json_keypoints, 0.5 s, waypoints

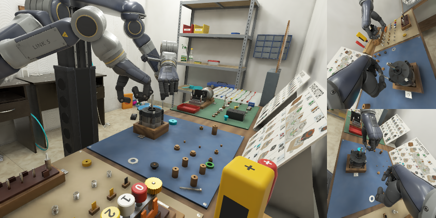R 418 -175 166, -6 4 -100, 57 82 0, 10, tips 18 29 107, 18 65 108, 7 44 74, -10 41 65, -22 39 59. L 405 18 133, 12 -8 -99, -47 87 -12, 0, tips 17 -37 106, 19 -52 108, 6 -44 68, -10 -41 61, -21 -40 55. Base. Camera 764 -585 332, -49 82 -32, 85 53 6
{"right": {"points": [426.3, -179.9, 285.7, 409.8, -187.4, 166.1, 427.2, -162.5, 166.0], "thumb": [17.8, 29.1, 106.5], "index": [17.8, 65.0, 107.7], "middle": [6.6, 43.8, 73.9], "ring": [-9.6, 40.6, 65.5], "little": [-21.5, 38.9, 59.2]}, "left": {"points": [390.1, 26.6, 251.5, 399.9, 26.3, 131.5, 409.4, 8.8, 134.0], "thumb": [17.3, -37.1, 106.1], "index": [19.4, -52.1, 107.6], "middle": [6.4, -43.9, 68.2], "ring": [-9.8, -40.9, 61.0], "little": [-21.4, -40.2, 55.2]}, "base": [0.0, 0.0, 0.000]}

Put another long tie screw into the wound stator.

{"right": {"points": [407.7, -162.2, 275.0, 398.3, -174.3, 155.0, 416.1, -149.4, 155.0], "thumb": [17.7, 28.3, 106.7], "index": [18.5, 64.3, 107.5], "middle": [6.6, 43.7, 73.4], "ring": [-9.7, 40.5, 65.3], "little": [-21.2, 39.0, 58.6]}, "left": {"points": [391.1, 27.1, 250.6, 400.9, 27.1, 130.5, 410.6, 9.2, 133.1], "thumb": [18.2, -38.2, 105.1], "index": [19.9, -50.6, 106.7], "middle": [6.3, -43.9, 68.8], "ring": [-9.9, -40.4, 61.6], "little": [-21.0, -40.2, 55.2]}, "base": [0.1, 0.1, 0.000]}
